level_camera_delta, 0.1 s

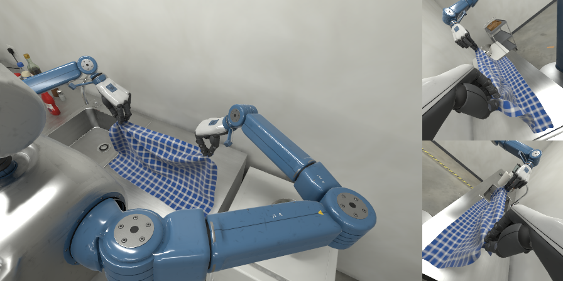R 9 781 686, -1 100 2, -90 -2 44, 0, tips 21 53 178, 34 70 178, 10 71 179, -14 61 79, -31 59 72. L -426 786 891, 1 100 -2, -89 2 45, 0, tips 23 -60 175, 35 -77 178, 8 -76 177, -15 -61 80, -31 -60 72. Camera 1149, 2 72 69, 100 -3 0

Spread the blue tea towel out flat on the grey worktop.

R516537533502501499500t504541483i495483493m497483490r499500500l501500500 L516536533503500500500t502473488i496515494m499513494r500500500l501500500
